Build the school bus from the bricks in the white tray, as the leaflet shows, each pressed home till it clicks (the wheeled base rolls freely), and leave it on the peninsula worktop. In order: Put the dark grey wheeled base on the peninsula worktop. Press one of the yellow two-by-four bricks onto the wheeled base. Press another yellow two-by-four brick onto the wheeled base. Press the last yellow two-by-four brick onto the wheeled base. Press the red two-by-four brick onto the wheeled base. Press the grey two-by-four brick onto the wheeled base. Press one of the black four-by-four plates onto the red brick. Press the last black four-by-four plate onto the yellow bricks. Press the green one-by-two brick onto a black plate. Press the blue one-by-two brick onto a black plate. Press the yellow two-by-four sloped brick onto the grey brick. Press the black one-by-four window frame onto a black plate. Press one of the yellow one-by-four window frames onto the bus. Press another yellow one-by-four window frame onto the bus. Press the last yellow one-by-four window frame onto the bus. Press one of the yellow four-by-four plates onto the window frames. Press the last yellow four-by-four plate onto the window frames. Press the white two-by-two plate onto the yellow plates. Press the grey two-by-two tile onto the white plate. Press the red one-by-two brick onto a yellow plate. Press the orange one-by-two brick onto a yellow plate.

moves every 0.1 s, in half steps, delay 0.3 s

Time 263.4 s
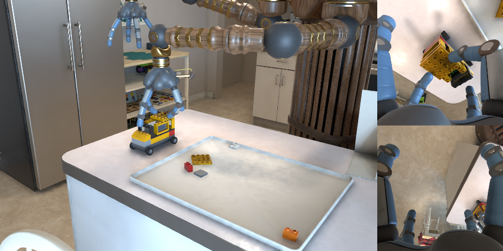C520 R433551672500600500537500407195t500390679i609500679m500609679r391500679e501497751 L474603560501600498580499440053t500536667i616500677m500463667r385500677e568529514

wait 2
L503504499t500490494i505500497m501514493r494500498
L503506499t500483489i506500497m501525485r493500497
L503504499t500478485i503500498m501532480r497500499
L503500499t500483489i499500500m501525485r501500500
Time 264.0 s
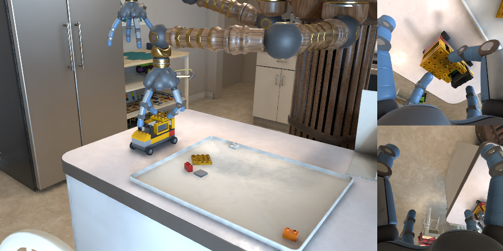C520 R433551672500600500537500407195t500390679i609500679m500609679r391500679e501497751 L474603560501600498580499440053t500536667i616500677m500463667r385500677e568529514

Lt500494497i498500501m500509496
L501498498t500501501m500500501
L503496499m500498502
L503492499t500503504m500497504
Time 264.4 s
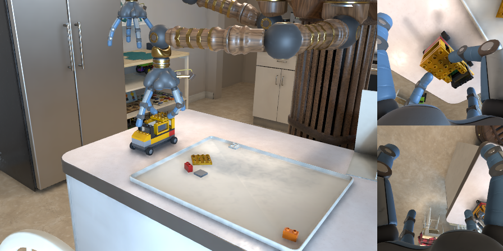C520 R433551672500600500537500407195t500390679i609500679m500609679r391500679e501497751 L475603560501600498580499440053t500535667i620500675m500463667r379500675e568529514

L503488499t500502503m500496505
L503486499t500499501i527500482m500503496r473500482e494492506
L504488501502504501500t500490493m500510492e499494502
L506492499503506502500t500487493i521500485m500511493
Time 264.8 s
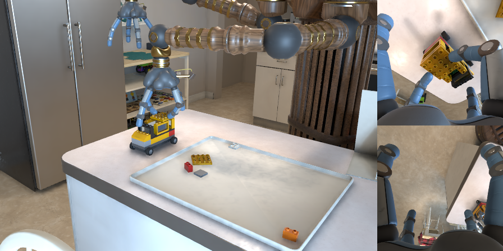C520 R433551672500600500537500407195t500390679i609500679m500609679r391500679e501497751 L474603560501600498580498440054t500536668i619500676m500463668r381500675e568529514

L504498498t500491495m500510497
L503502499t500497498m500510499
Lm500512499
Lt500499499m500506499
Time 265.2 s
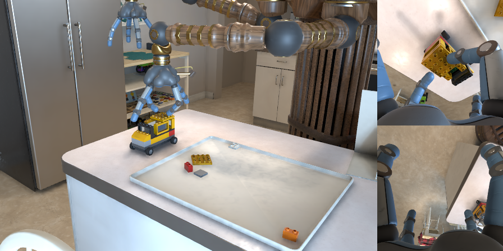C520 R433551672500600500537500407195t500390679i609500679m500609679r391500679e501497751 L475601560500600500579500438041t500529665i644500659m500469664r356500659e569528514

L503504499t500498500m500506499
L503512499t500496500m500503500
L503516499t500495500
L503514499t500495500
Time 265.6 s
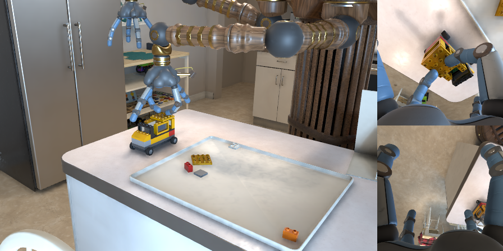C520 R433551672500600500537500407195t500390679i609500679m500609679r391500679e501497751 L475601560500600500579500438026t500526663i646500658m500481663r355500657e569528514

L504514498t500496501
L504520498t500501501
L503524499t500499499i498500502m500503498r502500502
L502528501i495500504r504500503
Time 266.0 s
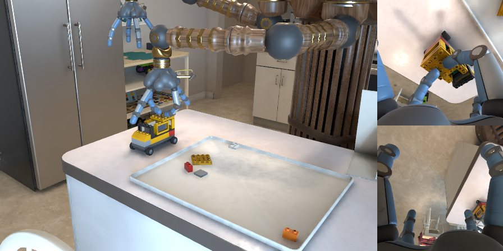C520 R433551672500600500537500407195t500390679i609500679m500609679r391500679e501497751 L475603561500600500579500438015t500520662i646500657m500485661r354500657e569530514

L500530500i493500506m500501501r505500504
L502534501t500500502r504500504
L503534499i496500503
L503536499t500502505i497500502m500498504r505500504e494516506
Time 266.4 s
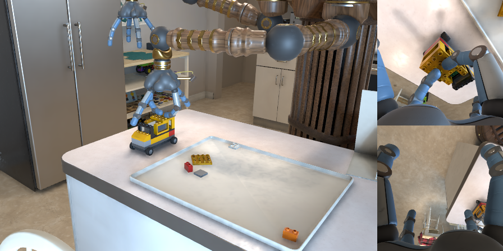C520 R433551672500600500537500407195t500390679i609500679m500609679r391500679e500497751 L475604560500600500579500438011t500518660i645500658m500488658r355500658e569531514

L503536499t500502505i497500502r504500503e494516506
L502532501t500502506i498500502m500497505e494516506
L502518501i498500502m500497505r503500502e495508504
L502504501t500502506i497500502
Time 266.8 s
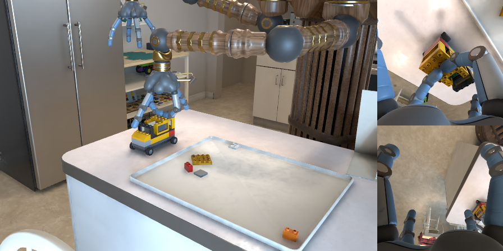C520 R433551672500600500537500407195t500390679i609500679m500609679r391500679e500497751 L475606560500600500579500438003t500515654i638500664m500493654r360500662e568531514

L502494504i498500501r504500503
L504486505t500501504i497500502m500498503r505500503
L505482503t500499502i494500503m500501500r506500504
L504480501t500504505i513500490m500490506r487500490
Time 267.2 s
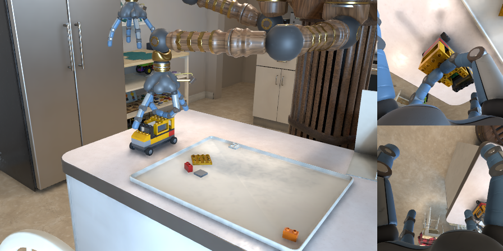C520 R433551672500600500537500407195t500390679i609500679m500609679r391500679e500498750 L475606560500600500579500438000t500513655i635500667m500494654r365500666e568531514

L506486499i514500489r486500489
Li512500490r488500490
hold
hold
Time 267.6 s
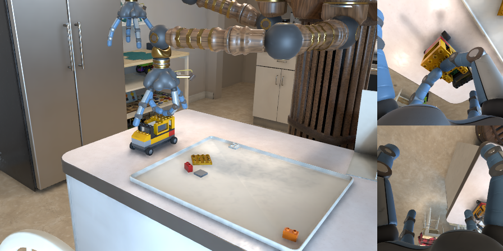C520 R433551672500600500537500407195t500390679i609500679m500609679r391500679e501497751 L474603561500600500579500438005t500515660i634500667m500490658r366500667e568529514

L502474501
L505450496500498500500t500502499m500497500e498474503
L516446475502488501500t500508499m500491500e515474488
L532460451504476505500t500513500m500487500e541484467
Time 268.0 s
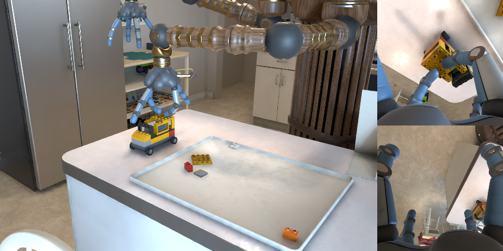C520 R433551672500600500537500407195t500390679i609500679m500609679r391500679e501497751 L475602560500600500579500438017t500518663i645500658m500482663r355500658e569529514

L541478434505468508500t500514504m500483506
L542494427505464508500t500516512m500482513
L542502427505464508500t500515514m500487512
L543504430503464507500t500510510m500489510e567508460
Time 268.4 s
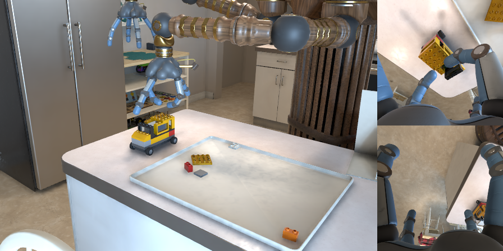C520 R433551673500600500537500407195t500390679i609500679m500609679r391500679e501497751 L478592555498600501584502446033t500526662i646500657m500474662r354500657e574523509

L545502431503464507500e563504465
L542500432502464508500e567506467
L543502430502464508500e561508473
L542504432500464507500t500502501e559508476
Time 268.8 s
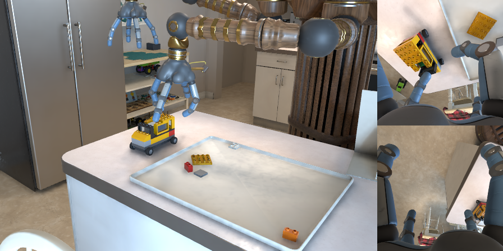C520 R433551672500600500537500407195t500390679i609500679m500609679r391500679e501497751 L486592539491600502595509471071t500545677i646500657m501455677r354500657e590525499

L536516445501470506500t500502501e548518481
L526532460499480504500t500501500e531522489
L514548478499490502500e513530494
L506552494500496500500e500532500
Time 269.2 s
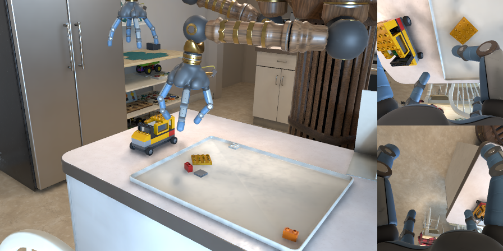C520 R433551672500600500537500407195t500390679i609500679m500609679r391500679e501497751 L495593524485599500599515499075t500547679i646500657m501452679r354500657e605526492

L501548503
L503546502
L502522501
L503506502499500502500
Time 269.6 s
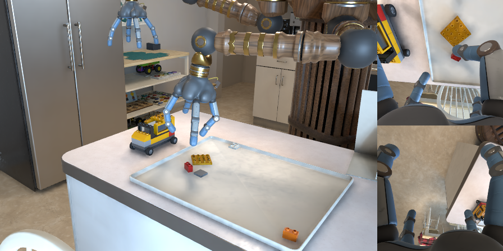C520 R433550672500600500537500407195t500390679i609500679m500609679r391500679e501497751 L498602518483599499598517509076t500548679i646500657m501452679r354500657e611531490

L503498502
hold
hold
hold
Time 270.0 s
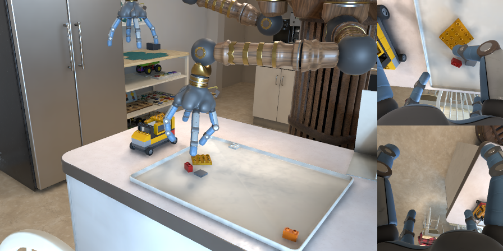C520 R433551672500600500537500407195t500390679i609500679m500609679r391500679e501497751 L498609518483598498598517509076t500548679i646500657m501452679r354500657e611535490

L501498503
L501498503
hold
hold
L502520501
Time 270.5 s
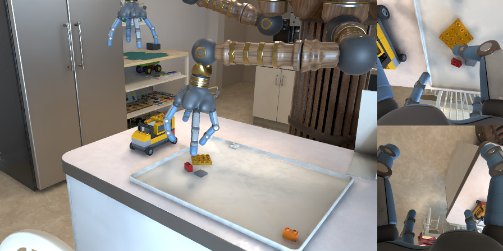C520 R433551672500600500537500407195t500390679i609500679m500609679r391500679e501497751 L498608518483598498598517509076t500548679i646500657m501452679r354500657e611535490

L502542501
L502550501e490528505
L502544501e492522505
L503532499e492520505
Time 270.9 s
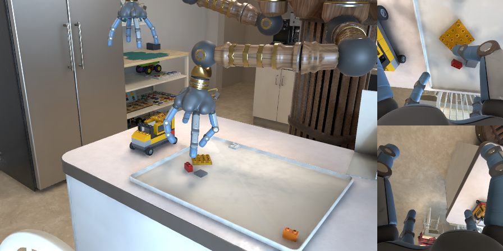C520 R433551672500600500537500407195t500390679i609500679m500609679r391500679e501497751 L498610518483598498598517509076t500548679i646500657m501452679r354500657e611536490

L502518501e491510503
L491508506e478508507
L480502513e469506511
L473500516
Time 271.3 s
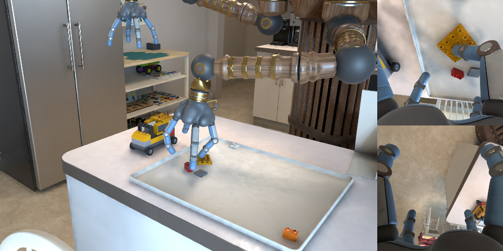C520 R433551672500600500537500407195t500390679i609500679m500609679r391500679e501497751 L498620518483598498598517509076t500548679i646500657m501452679r354500657e611541490

L474496514
L483478511
L496454502500502500500t500500501
L504446501500512500500
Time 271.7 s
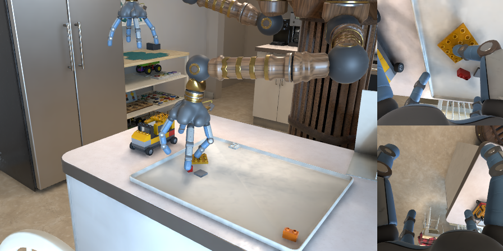C520 R433551672500600500537500407195t500390679i609500679m500609679r391500679e501497751 L494621520483599498598517509077t500548678i646500657m501452679r354500657e606541492

L509452501500522500500t500498500m499504498
L512472500499530497500t500496499i500500501m499505499r500500501e494484501
L510488499501534496500t500491497i498500502m500513496r503500503e494488501
L510498499501536496500t500499499i500500501m500502499r500500501
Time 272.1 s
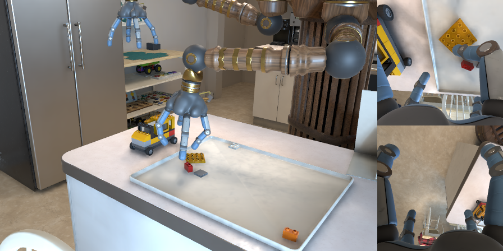C520 R433551672500600500537500407195t500390679i609500679m500609679r391500679e501497751 L492612521483599499599517503077t500548679i646500657m500452679r354500657e604538492

L512498500499536494500t500495499i497500502m500507497r503500503
L512496500498536496500t500503500i504500496m500495501r499500499
L513500502499536497500
L512502500498536496500i503500497e491498503
